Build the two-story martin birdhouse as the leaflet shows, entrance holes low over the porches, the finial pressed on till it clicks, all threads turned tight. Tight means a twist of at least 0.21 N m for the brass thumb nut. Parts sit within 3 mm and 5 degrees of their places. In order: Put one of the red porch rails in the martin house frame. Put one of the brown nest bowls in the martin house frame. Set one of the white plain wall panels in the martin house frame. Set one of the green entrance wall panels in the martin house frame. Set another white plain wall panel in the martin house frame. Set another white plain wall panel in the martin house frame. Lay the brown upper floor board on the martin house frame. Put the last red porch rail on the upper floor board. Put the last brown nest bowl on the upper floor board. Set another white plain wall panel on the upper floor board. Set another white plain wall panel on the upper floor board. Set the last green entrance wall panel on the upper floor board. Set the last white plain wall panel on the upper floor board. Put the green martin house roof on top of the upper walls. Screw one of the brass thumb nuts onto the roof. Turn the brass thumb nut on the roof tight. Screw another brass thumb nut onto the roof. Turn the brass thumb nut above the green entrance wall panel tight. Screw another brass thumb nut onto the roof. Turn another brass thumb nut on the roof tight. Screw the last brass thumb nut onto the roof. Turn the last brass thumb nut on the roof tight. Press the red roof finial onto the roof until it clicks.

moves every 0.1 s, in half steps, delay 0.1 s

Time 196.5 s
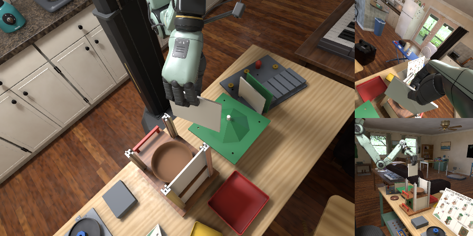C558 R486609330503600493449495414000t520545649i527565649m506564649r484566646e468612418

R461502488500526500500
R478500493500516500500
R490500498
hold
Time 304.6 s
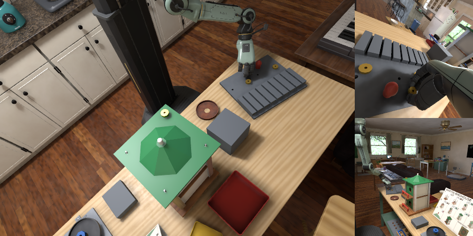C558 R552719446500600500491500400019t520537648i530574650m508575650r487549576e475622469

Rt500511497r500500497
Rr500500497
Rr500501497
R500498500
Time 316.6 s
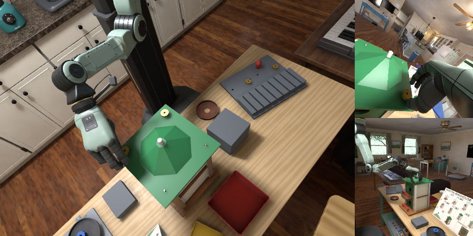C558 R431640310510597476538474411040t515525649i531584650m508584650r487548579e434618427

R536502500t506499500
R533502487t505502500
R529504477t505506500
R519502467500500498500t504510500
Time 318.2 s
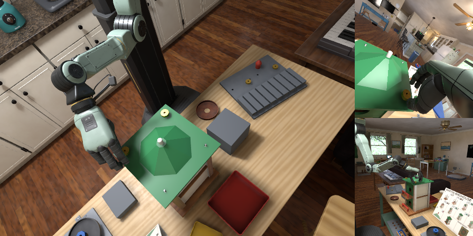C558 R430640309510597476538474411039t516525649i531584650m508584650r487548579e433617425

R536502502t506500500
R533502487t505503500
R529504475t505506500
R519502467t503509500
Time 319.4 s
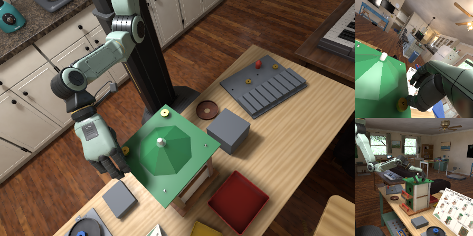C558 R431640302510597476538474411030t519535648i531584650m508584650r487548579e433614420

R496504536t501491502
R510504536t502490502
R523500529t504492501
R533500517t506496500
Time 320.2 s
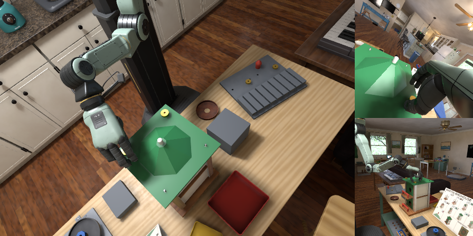C558 R438640308510597477538475411045t522519649i531584650m508584650r487548579e436618426

R508502462t500511499
R492498464t498510499
R479496473t496507499
R471498487t497501500
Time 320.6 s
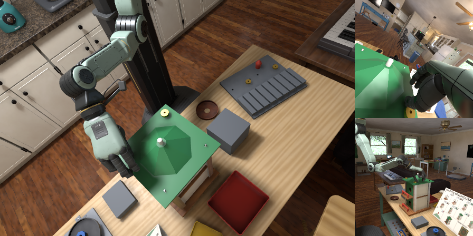C558 R437640301510597477538475411034t522531649i531584650m508584650r487548579e435615420

R472500501t497498500
R475502513
R477504523t498495500
R485504533t500494501
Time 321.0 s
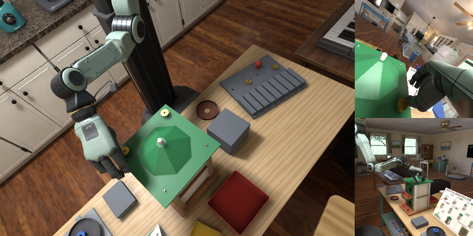C558 R431640303510597476538474411030t518534648i531584650m508584650r487548579e433615421

R496502538t501492501
R510502538t503491502
R517500531t505493501
R507502520t506496501
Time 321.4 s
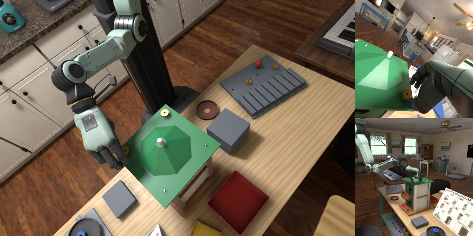C558 R431640310510597476538474411040t518525649i531584650m508584650r487548579e434618427

R490502508t504500500
R486502503t501502500
hold
R498500500t498502500
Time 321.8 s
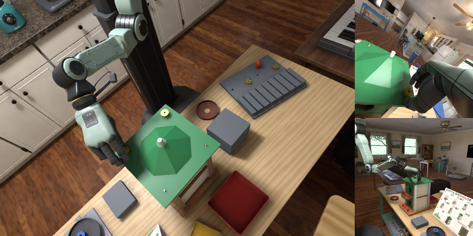C558 R429640311511597476538474411038t522526649i531584650m508584650r487548579e433618428

Rt498502500
hold
hold
hold
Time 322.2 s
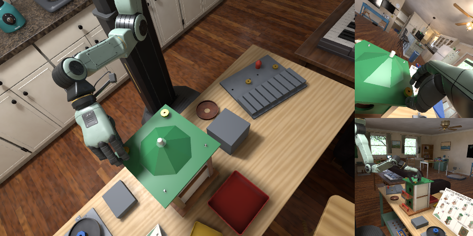C558 R429640311510597476538474411036t520528649i531584650m508584650r487548579e433618427

hold
hold
hold
R506500498
R510500496
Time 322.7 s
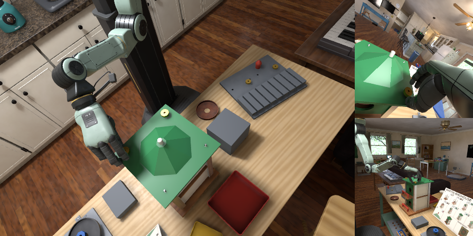C558 R429640311510597476538474411036t520529649i531584650m508584650r487548579e433618427

R514500497
R518500499
R524500499
R530502495t502502499
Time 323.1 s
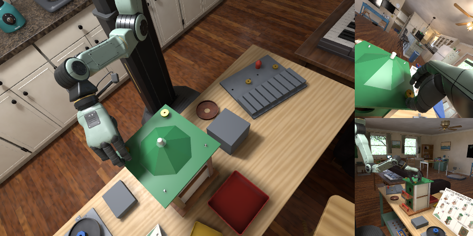C558 R432640311510597476538474411039t517526649i531584650m508584650r487548579e435618428

R531502485t503505499
R529504473
R520502463t503511499
R506500458t500513499
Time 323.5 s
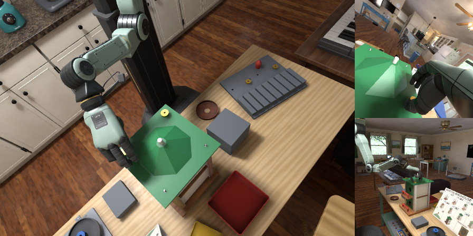C558 R438640308510597477538475411043t522522649i531584650m508584650r487548579e436617424

R490498462t498510499
R479498475t498504499
R471496489t498497500
R470498501t499495501
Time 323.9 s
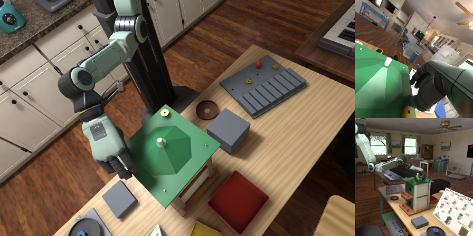C558 R436640301510597477538475411031t521534648i531584650m508584650r487548579e434614419

R473502513
R477506523t499496501
R487504531t500494501
R496504536t501492501
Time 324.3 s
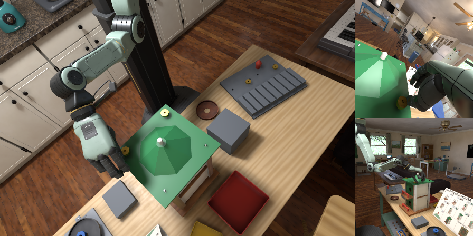C558 R430640303510597476538474411030t518534648i531584650m508584650r487548579e432616422

R510502536t502491501
R523500529t504493501
R533500517t506497501
R536502502t506500500
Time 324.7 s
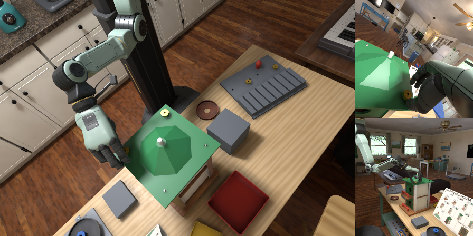C558 R432640310510597476538474411041t516524649i531584650m508584650r487548579e434618427

R533504487t505503500
R527504475t504505500
R518504465t504508499
R508502460t501511499
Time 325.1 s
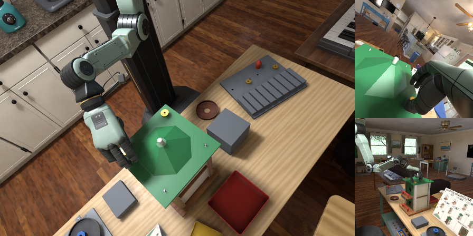C558 R438640308510597477538475411045t523520650i531584650m508584650r487548579e436617424

R494500462t498511499
R481496473t495508499
R471498487t496502500
R470500501t497498500
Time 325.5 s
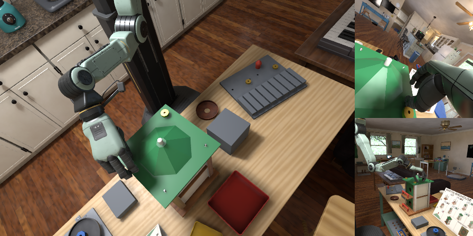C558 R436640300510597477538475411033t522532648i531584650m508584650r487548579e434614419

R473500513
R477502523t499496501
R485504531t500494501
R492504538t501493501
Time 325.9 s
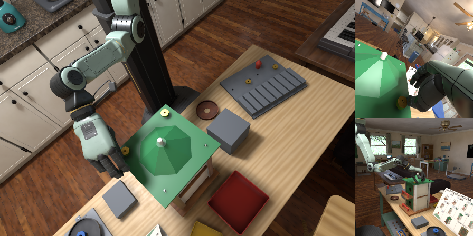C558 R430640303510597476538474411031t518534648i531584650m508584650r487548579e432616422

R498504540t502491501
R502500534
R501500520t503496501
Rt501500500
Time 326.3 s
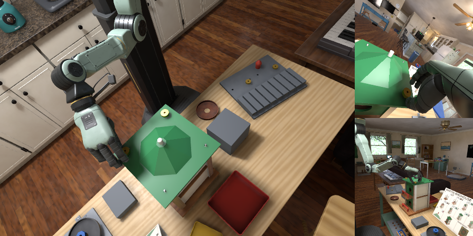C558 R429640311510597476538474411039t520526649i531584650m508584650r487548579e433618428

Rt500502500
Rt500503500
hold
Rt499502500
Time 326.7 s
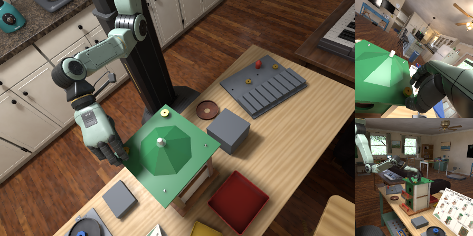C558 R429640311510597476538474411037t520527649i531584650m508584650r487548579e433618427

hold
Rt499501499
hold
hold
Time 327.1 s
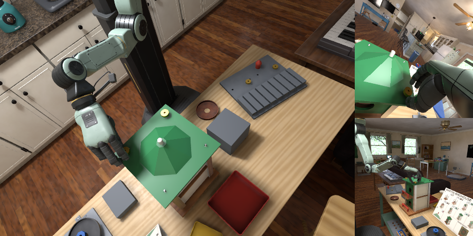C558 R429640311510597476538474411036t519529649i531584650m508584650r487548579e433618428

hold
R502500500502488502500i500498500m500498500
R502500498504474504500i500499500m500499500
R504502494508450506500t501509499i499495499m500495498r500500499
R506504494512430509500t502522495i499489497m499489496r500500497
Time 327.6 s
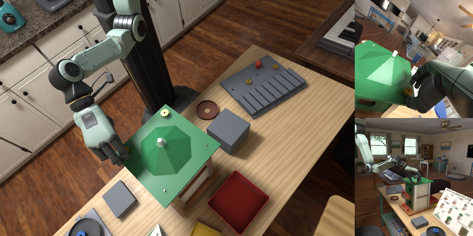C558 R430641311511597480551477417034t519529648i531582650m508583650r487548579e430614420

R506502496513424511500t504533489i498483495m499484494r500500496
R508502498511424514500t503526491i499488497r500500496
R512502499509422514500t500491502i501505502m501508504r500500503
R512502503509420516500t501488503i501505502
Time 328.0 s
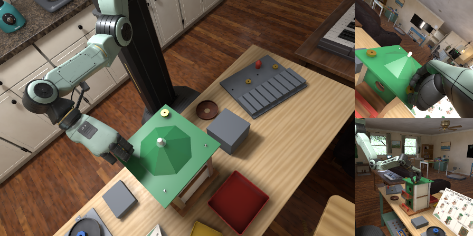C558 R430641311509599494590489457013t518540646i530577649m507567644r487548575e423599400

R510506506507428516500t502487503i500505502m501515506
R504502504503450512500t501494501i500502500
R500500504502472508500i500499500m500501500
Rt499499500i500499499
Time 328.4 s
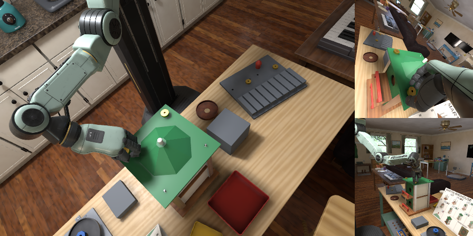C558 R432642312501600499600499499033t521530649i531582651m509582651r487548580e424589390

R500500500500498500500t499501500
Rt499502500
Rt500503500
hold
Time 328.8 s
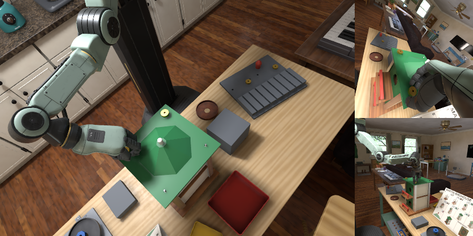C558 R431642312500600500600500504032t520530649i531581650m508581650r487548580e424587389

Rt500502499
Rt500504499i500497500m500496499
R500500500500504500500t500506500i500496500m500494500
R502500500500510500500t500504500i500496500
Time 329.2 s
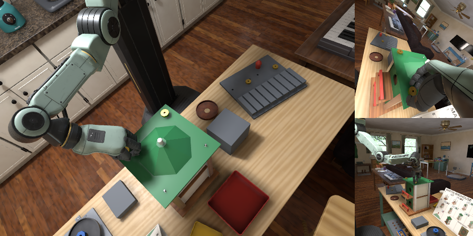C558 R431642312500600500600500503025t520534648i531579650m508578650r487548580e424588389

R502500500500520500500t500503500i500495500m500495500
R502500502500534500500t500498500i500495500m500496500
R502500502500552500500t500501500i500501500m500499500
R500500500500568500500t501508498i499499499m499497498r500500499
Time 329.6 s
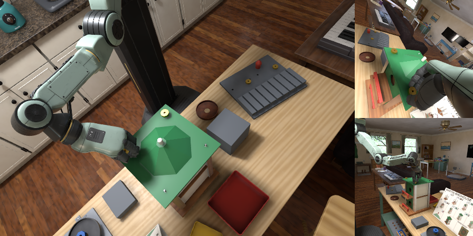C558 R432642312500600500597500477022t519533649i531575650m509574651r487548580e425596396

R500500500500578500500t502516496i499497498m499495497r500500496
R500500502500580500500t503520494i499493498m499492497
R502498502498580500500i499493498m500493497r500500496
R504498502498578500500m500492497r500500497
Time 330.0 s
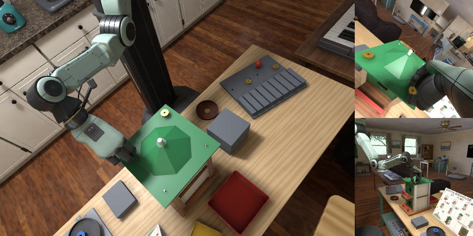C558 R431642312500600501567501426019t519537648i530575649m508574650r487548576e430608410

R504498500498576500500t503517495i499492498r500500497
R504498500500574502500r500500497
R504498500500572502500r500501497
R504498500498570502500
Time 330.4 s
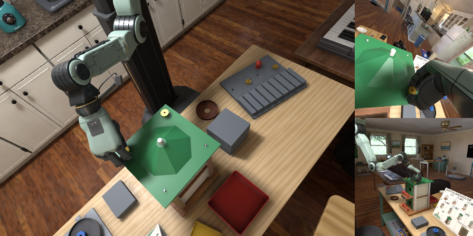C558 R431642312500600501517501401019t519537648i531575649m508574650r487548572e437615420

R504498500498570502500i499493498r500501497
R506498500500570502500
R506498500500570502500
R506498500500572502500r500502498
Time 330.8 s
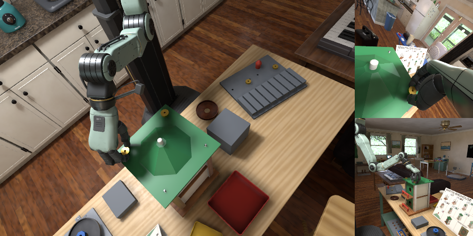C558 R431642312500600500470500404019t519537648i531575650m508574650r487549569e442616422

R504498500500574502500
R504498500500574502500
R506498498500574502500
R506498498502578500500
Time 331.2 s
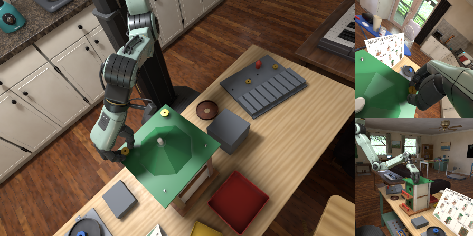C558 R432642312500600500420500441018t519537648i531575650m508574650r487551567e449613416

R504498498502580500500
R504498498502578502500
R504498498502574502500
R504498498502556500500
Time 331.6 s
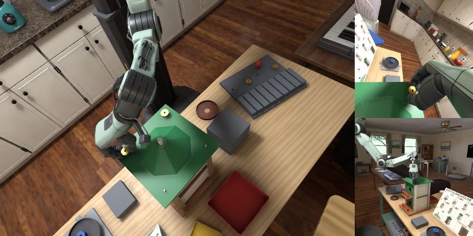C558 R432642312500600500401500489018t519537648i531575650m508574650r487551567e452606405

R504498498502536500500
R504496500502518500500t504516495i498491497
hold
R502498500500500500500
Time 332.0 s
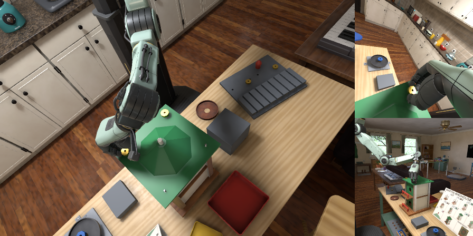C558 R432642312500600500401500513018t520538648i530576650m508574650r487551567e454599397

hold
Rt502513497i499492498m500494498
R502498498500498500500t500505499i500497499m500498499
R502498498500496500500t499500500i500501500m500501500
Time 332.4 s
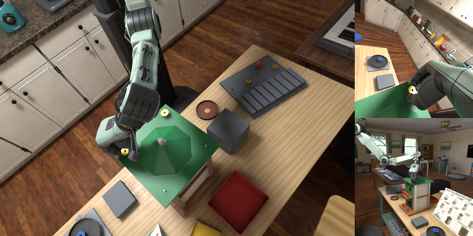C558 R432642312500600500401500512019t520537648i530576650m508574650r487551567e454600397

R502498498500488500500t500499500
R502498498500480500500m500501500
R502500500500460500500t500499500i500501500
R500500500502438500500t500497500i500502500m500502500
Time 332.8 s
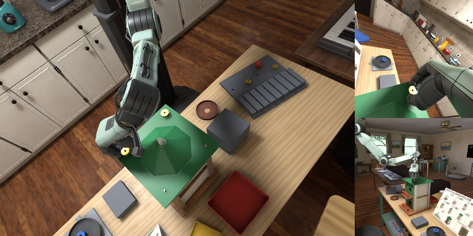C558 R432642312500600500400500494022t520536648i530579650m508577650r487551567e453603402

R500500502500424500500i500503500m500503500
R500500500498420500500i500502500m500503499
R500500502500420500500i500499500
R498500500500422500500i500499500r500499501
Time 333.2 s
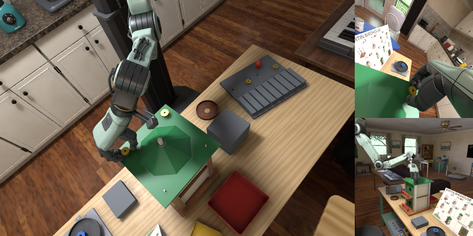C558 R432642312499600501421500439028t520533648i530581650m508580650r487551567e449613415

R498502500498424498500t500499500m500501500r500498506
R498502502498428498500r500497508
R498500502500430498500r500498509
R500500500500430498500t500499500i500501500r500499506
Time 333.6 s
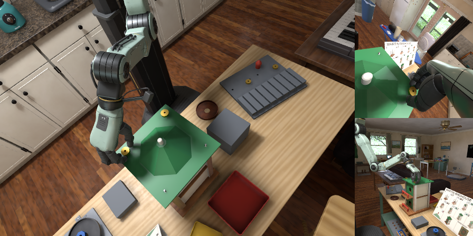C558 R432642312499600500466500406029t520533648i530580650m508581649r487548575e443616422

R500502500500430498500r500500504
R498502500500430498500
R498502500500430498500
R498500500500430498500r500500501
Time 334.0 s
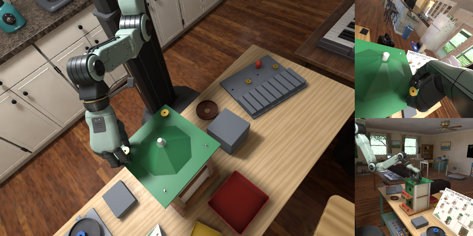C558 R432642312499600499519500402030t520532648i530581650m508581649r487548579e437615420

R498502500502428498500
R498500500502424498500
R498500500502422498500
R498500500502420498500
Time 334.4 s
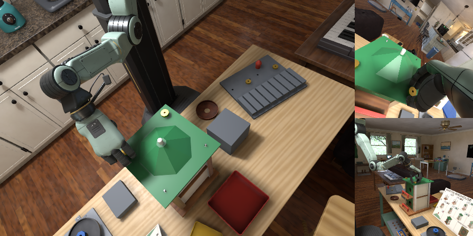C558 R432642312499600499564500423030t520532648i530581650m508581649r487548580e432611414

R500500500504418498500
R500500502504420498500
R500500502504424498500
R500498502502436500500
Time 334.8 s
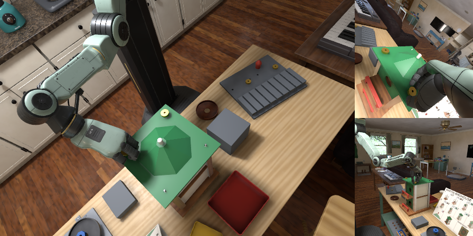C558 R432642312500600500598500481030t520532648i530581650m508581649r487548580e425595395

R500498502502456500500
R500498502502474500500
R500498500500488500500
hold
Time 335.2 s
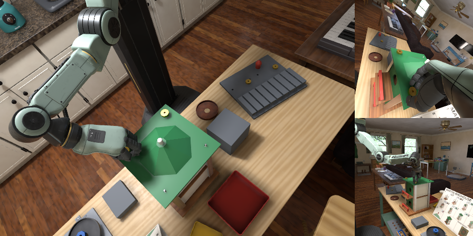C558 R432642312500600500600500504030t520532648i530581650m508581649r487548580e424587389

hold
hold
R500500502502504500500t500502500i500497500m500498500
R500500502500508500500t500504500i500495500m500496500
R500500500500516500500i500495500m500496500
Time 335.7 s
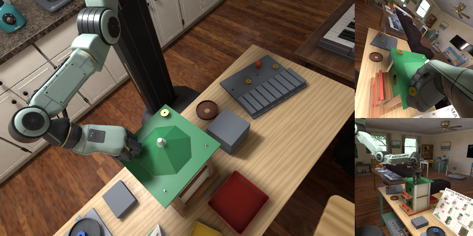C558 R432642312500600501600500502028t520533648i530579650m508580649r487548580e424588389

R500500500500526500500t499500500i500495500m500496500
R500500500500546500500t500498500i500496500m500496500
R502500500500564500500t501500500i500499500m500501500
R500500500500574500500t501507499i500497499m500499499r500500499
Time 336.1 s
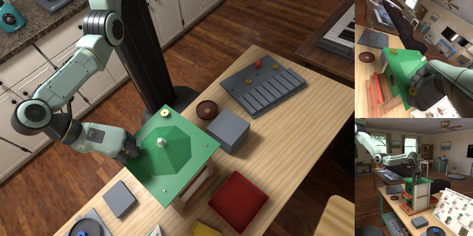C558 R432642312500600501597500475023t519533649i531574650m508575650r487548580e425598398

R500500502498578500500t501514497i499495498m500496498r500500496
R500500500498578502500t501519495i499492497m500492497
R502500500500578502500t502516495i499492497r500500496
R502500500500578500500i499491497m500492497r500500497
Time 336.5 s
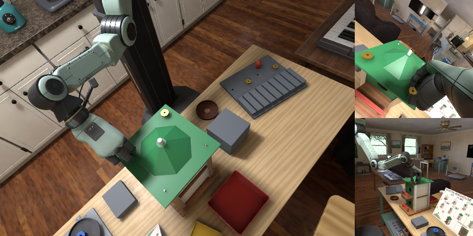C558 R431642312500600501571501430018t519537648i531573650m508575649r487548577e429607409

R502498500498574500500t503515496r500500497
R502498500498572502500t503516496i498492498r500500497
R502498500500570502500r500501497
R502498500500568502500
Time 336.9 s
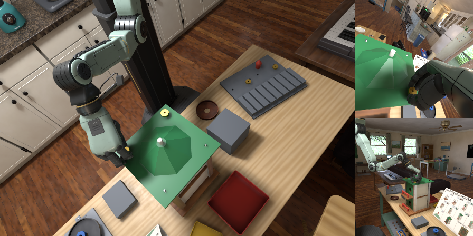C558 R432642312500600501515500401018t519537648i531573650m508575649r487548572e438615421

R502500500500568502500r500501497
R502498500500570502500
R504500500500572502500
R504500500500572502500t504515495m499492497r500501498
